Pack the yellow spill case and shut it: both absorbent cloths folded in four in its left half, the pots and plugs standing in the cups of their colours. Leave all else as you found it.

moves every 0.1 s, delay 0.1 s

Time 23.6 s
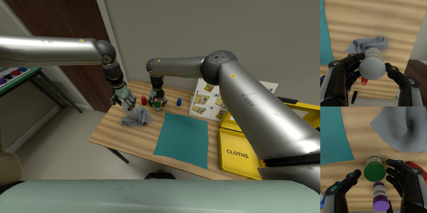C553 R497650374500600500404500527060t500460645i523538646m500538646r477538646e544548324 L450623352500600500403500526053t500534644i523472646m500463647r477469646e395527308 E500552

hold
R501499498
Rt500502500i500498500m500498500r500498500
Rt500505500i500495500m500495500r500495500
Rt500509500i500491500m500491500r500491500
Rt500503500i500498500m500498500r500498500 Lt500490499i500501500r500505499
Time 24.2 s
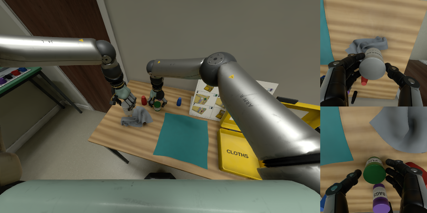C553 R497651374500600500404500527053t500464645i523534647m500534647r477534647e544548324 L450623352500600500403500526053t500534644i523472646m500463647r477469646e395527308 E500552

Rt500504500i500499500m500499500r500499500
Rt500509498i500496499m500495499r500496499
Rt500514497i500493499m500492499r500493499
Ri500493499r500493499
Rt500512497i500494499m500489498r500494499 Lt500490498m500512498r500504499
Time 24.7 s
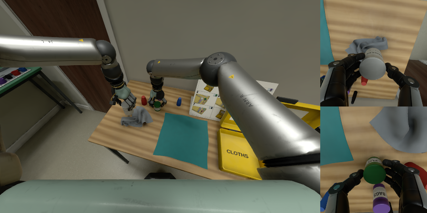C553 R497651374500600500404500527046t500470644i523527646m500534647r477527646e544548324 L450623352500600500403500526053t500534645i523472646m500464647r477470646e395527308 E500552

Rm500487498r500495500 Lt500491498r500503499
Rt500511498i500496500m500486498 Lm500511498
Ri500497500
hold
hold
R501494499 L501496496t500489498m500512498r500504499
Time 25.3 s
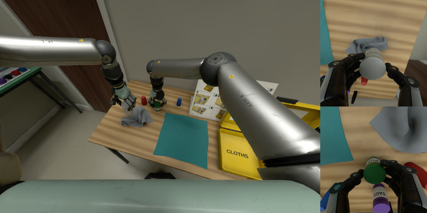C553 R497651374500600500404500527046t500470645i523524646m500533647r477525646e544548324 L450623352500600500403500526053t500534645i523472646m500464647r477470646e395527308 E500552

R502488498500499501500 L502493492
R503479497500498501500 L503489486e500490496
R506471495500496500500 L504486481500501500500e500484493
R513469489500491500500e516474499 L504484479e498486492
R520469483500485500500 L504485480e497490493
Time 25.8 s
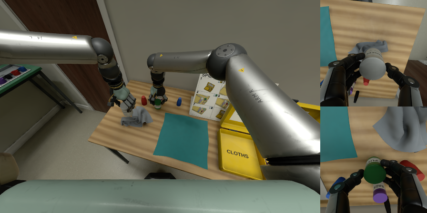C553 R499639372500600500402500519046t500470645i523525646m500533647r477526646e550539324 L451617344500600500404500527053t500534645i523472646m500464647r477470646e394521305 E500552

R529474476500478500500 L503488485
R534479472500473500500 L503492491
R537482470500471500500i500499500r500497499 L502496495
R539483468500469500500
R539483467500469500500t500511498e539475484
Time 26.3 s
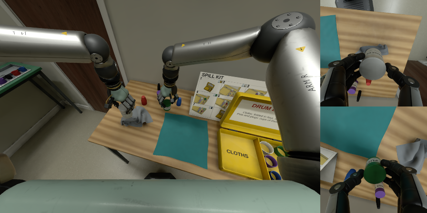C553 R517628357499600500405500470046t500470645i523525646m500533647r477526646e573524319 L452614340500600500404500527053t500534645i523472646m500464647r477470646e392519303 E500552

R539483467500469499500e537475481
R538483468500470499500e535479480
R539483468499469499500t500510497e536481477
R539483468499469499500e535483475
R538484468500470499500t500509498m500488498r500498500e538491474
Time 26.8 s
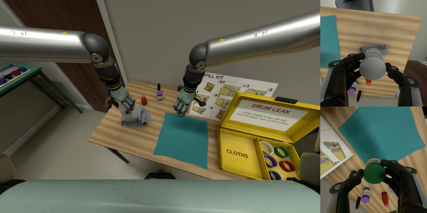C553 R536620341500600500434500425046t500470645i523525646m500533647r477526646e591514309 L452614340500600500404500527053t500534645i523472646m500464647r477470646e392519303 E500552

R535485471500473500500i500499500e539500476
R530487475499476500500t500510498
R521491483499483499500r500497499
R513494489500489499500
R505496494
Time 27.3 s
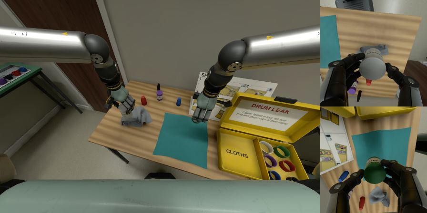C553 R551614328500600500472500404046t500470645i523525646m500533647r477526646e610511295 L452614340500600500404500527053t500534645i523472646m500464647r477470646e392520303 E500552

hold
hold
hold
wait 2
R499499499 L499498499
hold
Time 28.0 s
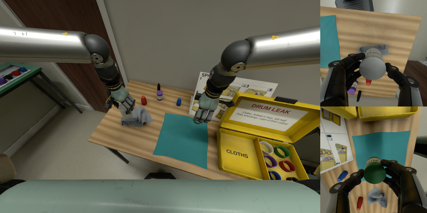C553 R552614328500600500473500404046t500470645i523525646m500533647r477526646e610511295 L452614340500600500404500527053t500534645i523472646m500464647r477470646e392520303 E500552

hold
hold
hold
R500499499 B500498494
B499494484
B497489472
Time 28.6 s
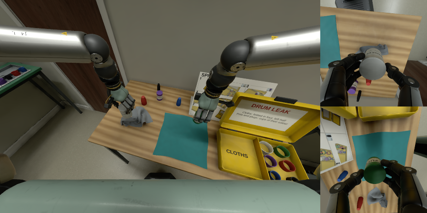C553 R552614328500600500473500404046t500470645i523525646m500533647r477526646e612511294 L452614340500600500404500527053t500534645i523472646m500464647r477470646e394520304 E500552

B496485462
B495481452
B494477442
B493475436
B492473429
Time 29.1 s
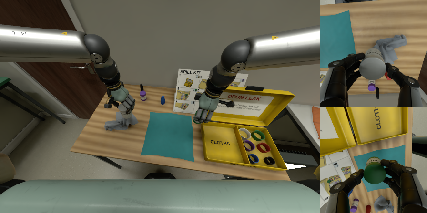C553 R552614328500600500473500404046t500470645i523525646m500533647r477526646e611511295 L452614340500600500404500527053t500534645i523472646m500464647r477470646e392519303 E500552

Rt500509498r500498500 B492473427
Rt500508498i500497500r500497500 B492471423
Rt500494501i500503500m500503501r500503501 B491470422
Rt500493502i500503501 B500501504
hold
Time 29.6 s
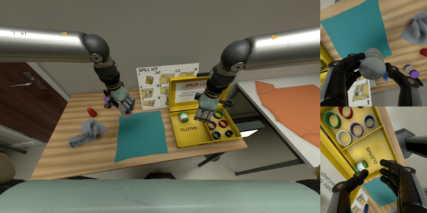C553 R551614328500600500473500404030t500477644i523525646m500524646r477524646e606511297 L451614340500600500404500527053t500534645i523472646m500464647r477470646e388520301 E500552

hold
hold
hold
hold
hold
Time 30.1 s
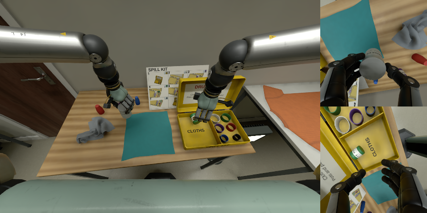C553 R553614328501600499473500404037t500472645i523527647m500527646r477526647e616511293 L454615340501600500404501526053t500534645i523472646m500464647r477470646e397519303 E500552

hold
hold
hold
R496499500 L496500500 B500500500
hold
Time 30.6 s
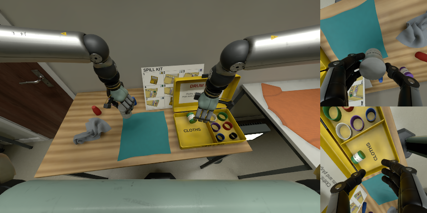C553 R551614328500600500473500404037t500472645i523527647m500527646r477526647e610511295 L451614341500600500404500527053t500534645i523472646m500464647r477470646e392520303 E500552

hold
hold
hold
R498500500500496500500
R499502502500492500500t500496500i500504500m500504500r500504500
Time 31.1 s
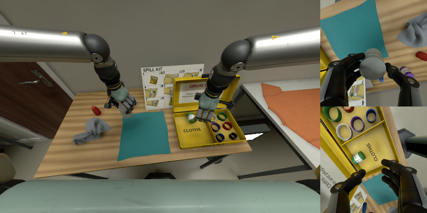C553 R551614328500600500474500404037t500472645i523527647m500527646r477526647e610511295 L452614340500600500404500527053t500534645i523472646m500464647r477470646e391520303 E500552

R501505504501485500500t500492500i500507500m500507500r500508500
R502507506501479500500t500489500i500510500m500510500r500510500e502512507 Lr500503500
R503509508501474500500t500488500i500511500m500511500r500511500e502514508
R503510509501471500500e498508507
R502511509502468499500m500505500r500505500e497506506
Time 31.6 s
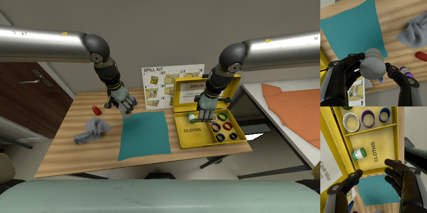C553 R552618331500600500505500400056t500463645i523536647m500536647r477536647e611515297 L452614340500600500404500527053t500534645i523472646m500464647r477470646e392520303 E500552

R502511509502468499500e500513507
R502510509501469499500e501513507
R503510509501469499500e499507506
R503511510501468499500e496504506
R503511510502468499500e499509506
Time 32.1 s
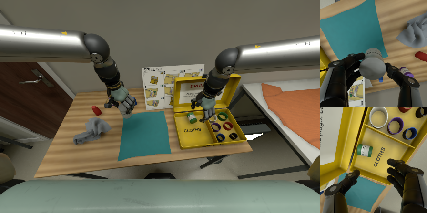C553 R554624337500600502565502424065t500458645i523540647m500540647r477540647e610520301 L452614340500600500404500527053t500534645i523472646m500464647r477470646e392520303 E500552

R502510510502468499500e501514506
R503510509501468499500e499510506
R503511509501468499500e497507506
R502510509502470499500e498512506
R502510507501473499500e500513505
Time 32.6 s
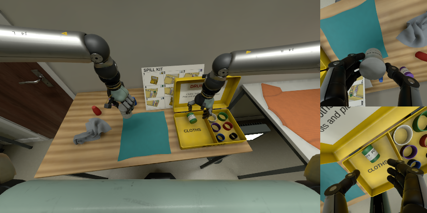C553 R555630343499600504595502469065t500458645i523540647m500540647r477540647e610525303 L452614340500600500404500527053t500534645i523472646m500464647r477470646e392520303 E500552

R503507507501476499500
R501505505501483499500
R500503502501489499500
R500501500
hold
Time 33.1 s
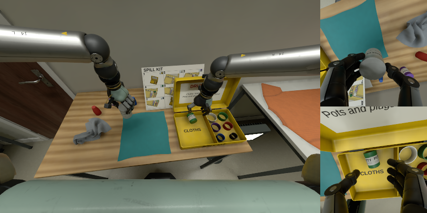C553 R556634347499600505600500508065t500458645i523540647m500540647r477540647e609528304 L452614340500600500404500527053t500534645i523472646m500464647r477470646e392519303 E500552

hold
R499504499
R498510500
R498518501
R497524501
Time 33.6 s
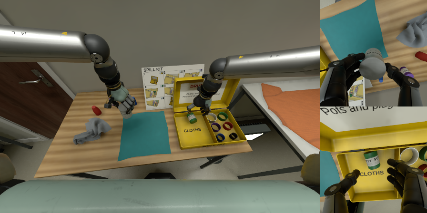C553 R556638347499600505600500508065t500458645i523540647m500540647r477540647e608530306 L452614340500600500404500527053t500534645i523472646m500464647r477470646e392520303 E500552

R497524501
R498522500e497518507
R499519500e500521505
R500517500e500519504
R500515500e498514504
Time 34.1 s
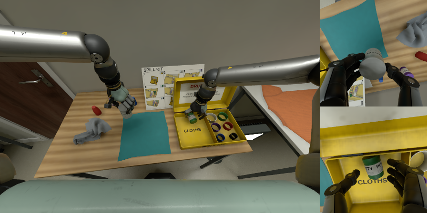C553 R555650348499600505600500508065t500458645i523540647m500540647r477540647e607540309 L452614340500600500404500527053t500534645i523472646m500464647r477470646e392520303 E500552

R500513500e496509504
R499511499
R499506499
R500502499
hold
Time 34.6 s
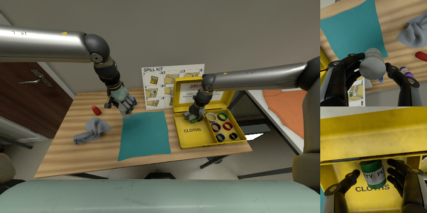C553 R555656348499600505600500508065t500458645i523540647m500540647r477540647e606543310 L452614340500600500404500527053t500534645i523472646m500464647r477470646e392519303 E500552

hold
Rt500502500i500498500m500498500r500498500
Rt500505500i500495500m500495500r500495500
Rt500509500i500491500m500491500r500491500
Rt500511500i500489500m500489500r500489500
Rt500502500i500499500m500499500r500499500
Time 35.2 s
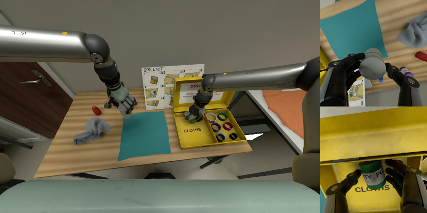C553 R555656348499600505600500508054t500463645i523534647m500535647r477535647e606543311 L452614340500600500404500527053t500534645i523472646m500464647r477470646e392519303 E500552

Rt500506498i500498499m500498499r500497499
Rt500511497i500496499m500497499r500495499
Rt500515497i500493499m500494499r500492499
Rt500512497i500495499m500494499
Rt500514497i500492498m500491498r500489498
Rm500490499
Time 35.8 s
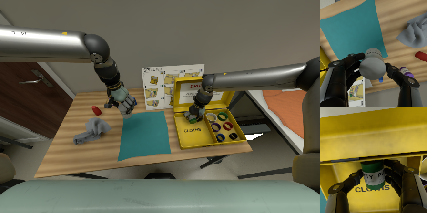C553 R555656348499600505600500508045t500469644i523530646m500531646r477533647e606543311 L452614340500600500404500527053t500534645i523472646m500464647r477470646e392519303 E500552

Rm500491499
Ri500493499
R500498499
R500495498 L498497503
R500489498 L494495508
R500481497 L490493515
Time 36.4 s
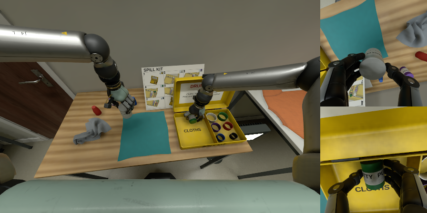C553 R555656348499600505600500508045t500468644i523529646m500530646r477532646e606543310 L451614341500600500404500527053t500534645i523472646m500464647r477470646e392519303 E500552

R500473495500501500500 L486491521
R499467491500506501500 L482488527
R497463487500513501500 L479487531
R493463482500522501500 L481488529
R489465478499530501500e503484494 L484490525501500501500
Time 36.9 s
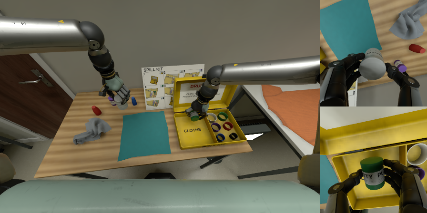C553 R554641345499600505600501499045t500468644i523529646m500530646r477532646e610535306 L443609354500600500404500526053t500534645i523472646m500464647r477470646e392519303 E500552

R484469476498535502500e499485497 L489492517
R479473476498539504500e494489500 L492494510
R472479478497540505500 L496497504
R466485481495540507500
R462490483493540509500
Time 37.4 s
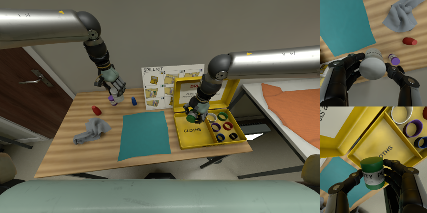C553 R542625332496600503572505431045t500468644i523529646m500530646r477532646e609529305 L438605363500600500404500526053t500534645i523472646m500464647r477470646e395517305 E500552

R460493484491540511500
R458494485488540513500e495513507
R457495485486540514500e497516506
R458497485484539513500e497519506
R457498485482539512500e497522507
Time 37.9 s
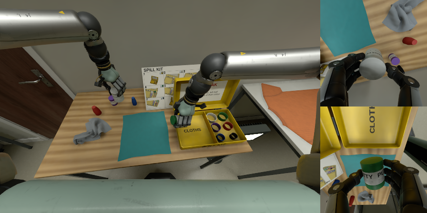C553 R521622325476597495512498401045t500468644i523529646m500530646r477532646e607534308 L438606363500600500404500527053t500534645i523472646m500464647r477470646e395518304 E500552

R457500486480538512500e496524506
R458503487478536511500 Le503498501
R458505487476535510500
R458506487474534509500
R457507487471533509500
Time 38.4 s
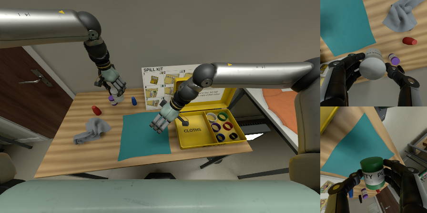C553 R494623316448584484446453430045t500468644i523529646m500530646r477532646e603552313 L438605363500600500404500527053t500534645i523472646m500464647r477470646e395517304 E500552

R457507487470531508500
R457508486468530507500
R457508486466528506500
R458509487465526505500
R458511487463524505500e480544496
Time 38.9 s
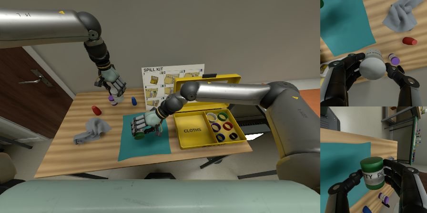C553 R472627310429566476433426497045t500468644i523529646m500530646r477532646e597570315 L438605363500600500404500526053t500534645i523472646m500464647r477470646e396517304 E500552

R459512488463522504500
R460515487462520503500
R459517487460518503500
R460518488460516503500
R462520488461513503500e469543480
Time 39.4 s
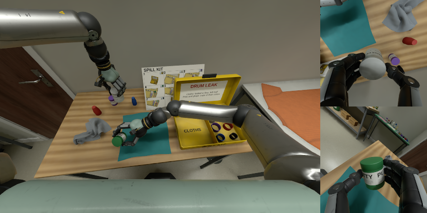C553 R446635303413537468453454575045t500468644i523529646m500530646r477532646e581601307 L438606363500600500404500526053t500534645i523472646m500464647r477470646e396517304 E500552

R466521489465510502500
R473522491473507501500
R480524493481505501500
R489523496490503501500
R495519497497501500500
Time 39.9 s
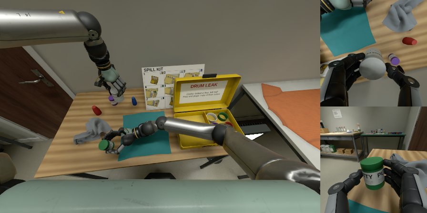C553 R430647299407518467466499594045t500468644i523529646m500530646r477532646e567616298 L438605363500600500404500526053t500534645i523472646m500464647r477470646e396517304 E500552

R498513498
R499508499
hold
hold
hold
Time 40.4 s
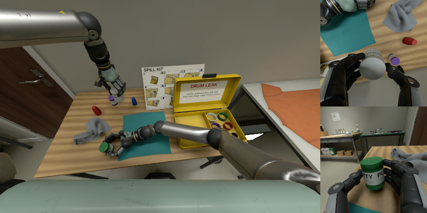C553 R429653299407518467467500594045t500468644i523529646m500530646r477532646e565617297 L438605363500600500404500526053t500534645i523472646m500464647r477470646e396517304 E500552

R502499499
hold
R503499499 L502498499
hold
hold
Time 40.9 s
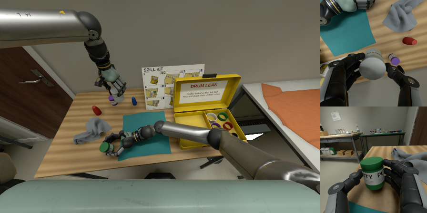C553 R429653299407518467467500594045t500468644i523529646m500530646r477532646e566617297 L438605363500600500404500526053t500534645i523472646m500464647r477470646e396517304 E500552

L502499498
hold
hold
R501501499
R501503499
R501504499
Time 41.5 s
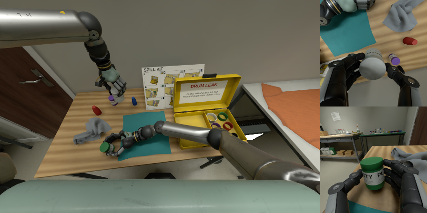C553 R429654299407518467467500594045t500468644i523529646m500530646r477532646e565617297 L438605363500600500404500526053t500534645i523472646m500464647r477470646e396517305 E500552

R501504499
R501504499
R501503499
R501503498
R501503498
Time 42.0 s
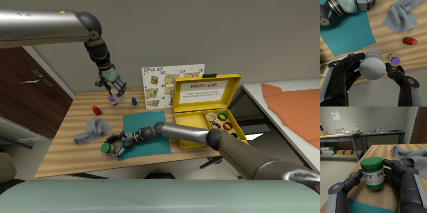C553 R429656299407518467467500594045t500468644i523529646m500530646r477532646e565617296 L438605363500600500404500526053t500534645i523472646m500464647r477470646e396517305 E500552

R501502499
R501498499
hold
hold
hold
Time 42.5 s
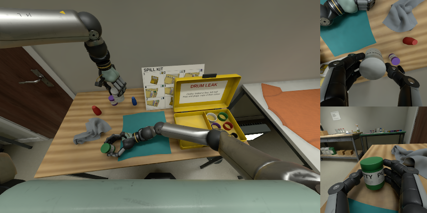C553 R429656299407518467467500594045t500468644i523529646m500530646r477532646e565617296 L438605363500600500404500526053t500534645i523472646m500464647r477470646e396517305 E500552

R501499499
hold
Rt500509499i500496499m500495499r500494499
Rt500501500i500499500m500499500r500499500
Rt500499500i500501500m500501500r500501500
hold
Ri500501500m500501500r500501500
Rt500499500i500502500m500501500r500501500
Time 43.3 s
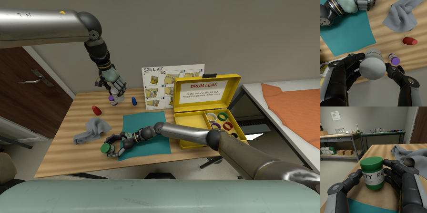C553 R429656299407518467467500594048t500466645i523530646m500531646r477533647e565618296 L438605363500600500404500526053t500534645i523472646m500464647r477470646e396517305 E500552

Rt500496500i500504500m500505500r500504500
Rt500491500i500510500m500508500r500508500
Rt500491500i500510500m500509500r500509500
Rr500506500
hold
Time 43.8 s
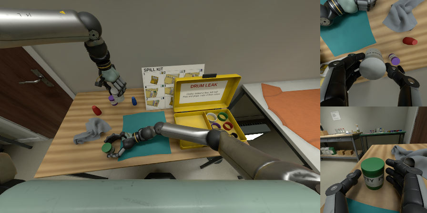C553 R429656299407518467467500594063t500459645i523540647m500539646r477540647e565618296 L438605363500600500404500526053t500534645i523472646m500464647r477470646e396517305 E500552

Rm500502500
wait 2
R501497499
R501492499
R502486499
R505478500501500499500
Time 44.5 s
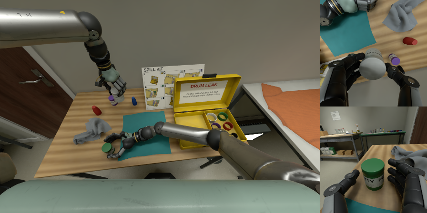C553 R429655299407518467467500594068t500456645i523542646m500542646r477542647e565617296 L438605363500600500404500526053t500534645i523472646m500464647r477470646e396517305 E500552

R511474501503499498500
R520474502506498496500
R530477504510498493500
R541483506513497491500e534472517
R548489507515496489500e537467516
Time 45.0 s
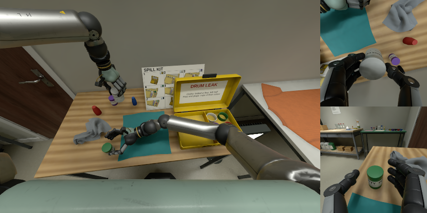C553 R440642300410529468464492593068t500456645i523542646m500542646r477542647e580608303 L438605363500600500404500526053t500534645i523472646m500464647r477470646e396517305 E500552

R550492506515495488500e534466513
R551493506515494488500e532464511
R551494507515493487500
R550494507515493487500t500503500i500497500m500497500r500497500
R550493507515492487500i500498500m500498500r500499500
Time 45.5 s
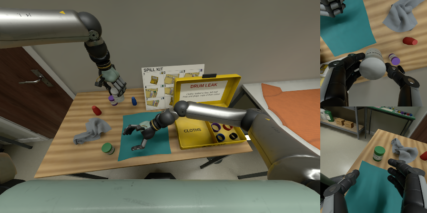C553 R465639305421555472453477585068t500456645i523542646m500542646r477542647e594592307 L438606363500600500404500526053t500534645i523472646m500464647r477470646e396517304 E500552

R551493507514492487500t500501500i500499500m500499500
R551494507513491486500t500501500i500499500m500499500r500499500
R552494507513490486500t500507500i500496500m500496500r500496500e518464501
R550494507512490486500t500502500i500498500m500498500r500498500
R551494507512490485500t500506500i500497500m500497500r500497500
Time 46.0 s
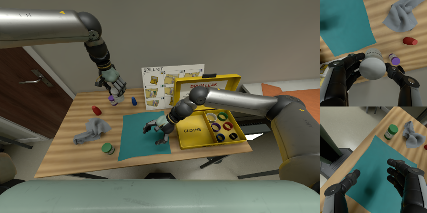C553 R493636309442579479435470569063t500459645i523540646m500539646r477540647e607574307 L438605363500600500404500526053t500534645i523472646m500464647r477470646e396517304 E500552

R550495507511489485500t500499500i500501500m500501500r500501500
R550495507510489485500r500501500
R551494507510489484500i500501500m500501500r500501500e508463498
R550494507509488484500t500498500e507454499
R549494507508488484500e503453497
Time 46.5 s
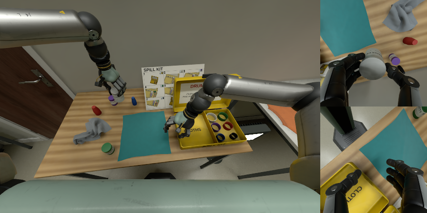C553 R522634314469594489415478549060t500461645i523539646m500538646r477539647e614557305 L438605363500600500404500526053t500534645i523472646m500464647r477470646e396517304 E500552

R548495507508488485500e502456494
R542496505507490487500e498463494
R534496504505492489500e496469496
R523497503503495492500e493477499
R514499502502497495500e493484500
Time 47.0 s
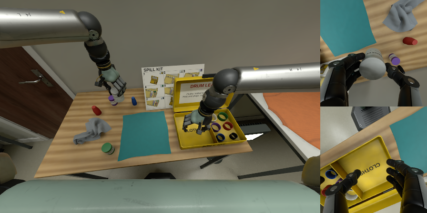C553 R548632318497600499404497528061t500460645i523539646m500538646r477539647e616533301 L438605363500600500404499526053t500534645i523472646m500464647r477470646e396517305 E500552

R506499500
R501499499500500499500
hold
hold
hold
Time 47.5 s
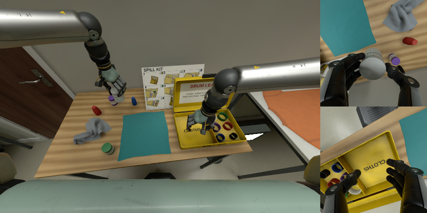C553 R551632318500600500403500526061t500460645i523539646m500538646r477539647e615531301 L438605363500600500404499526053t500534645i523472646m500464647r477470646e396517305 E500552

hold
R498499498
hold
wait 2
B500501502
B498505512
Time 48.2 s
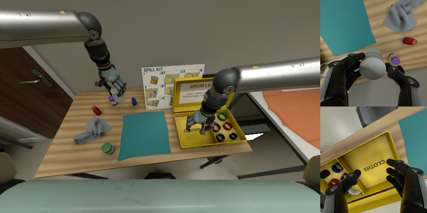C553 R550632318500600500403500526061t500460645i523539646m500538646r477539647e614531301 L438605363500600500404499526053t500534645i523472646m500464647r477470646e395517304 E500552

B494511527
B490518543
B487524555
B485527563
B485528565
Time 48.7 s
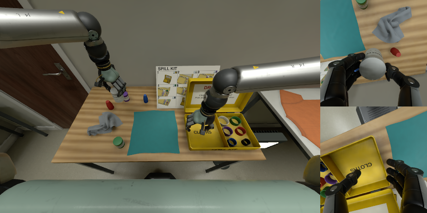C553 R549632318500600500403500526061t500460645i523539646m500538646r477539647e610531303 L437605363499600500404499526053t500534645i523472646m500464647r477470646e390517300 E500552

B486527563
B487524557
B489518546
B493512532
B497506515
